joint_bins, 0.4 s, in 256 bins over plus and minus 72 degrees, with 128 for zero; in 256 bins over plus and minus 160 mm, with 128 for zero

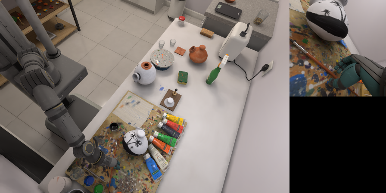R joints 26 59 3 70 45 22 -79, 627 -190 770, 4 -12 -99, 97 24 1, 27, tips 13 20 104, 18 60 105, 4 59 105. Torso joints 504. Base. Camera 750 -212 1633, -18 46 -87, 87 49 8

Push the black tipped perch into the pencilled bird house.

123 108 120 135 122 140 141 88 127 123 129 128 130 128 128 130 128 128 128 128 128
